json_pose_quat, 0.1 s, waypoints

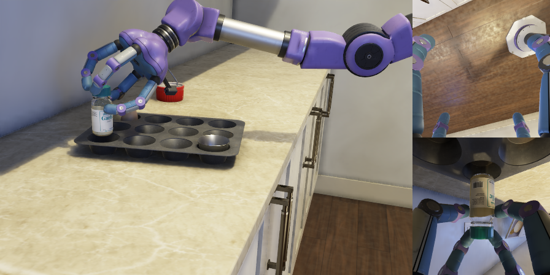R 936 -329 128, 72 42 -55, -2 81 59, 47, tips 0 -38 178, 39 2 178, 0 29 174, -28 0 174. L 444 406 285, 0 0 -100, 0 -100 0, 195, tips 0 110 179, 110 0 179, 0 -110 179, -110 0 179. Camera 817 638 356, -11 -94 -31, -99 10 4
{"right": {"position": [0.936, -0.329, 0.128], "rotation": [0.375, 0.113, 0.874, 0.287], "gripper": 0.047, "thumb": [0.000, -0.038, 0.178], "index": [0.039, 0.002, 0.178], "middle": [0.000, 0.029, 0.174], "ring": [-0.028, 0.000, 0.174]}, "left": {"position": [0.444, 0.406, 0.285], "rotation": [0.000, -1.000, 0.000, -0.001], "gripper": 0.195, "thumb": [0.000, 0.110, 0.179], "index": [0.110, 0.000, 0.179], "middle": [0.000, -0.110, 0.179], "ring": [-0.110, 0.000, 0.179]}}

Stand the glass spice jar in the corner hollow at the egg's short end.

{"right": {"position": [0.935, -0.329, 0.116], "gripper": 0.033, "thumb": [0.000, -0.031, 0.175], "index": [0.028, -0.005, 0.175], "middle": [0.000, 0.028, 0.174]}}
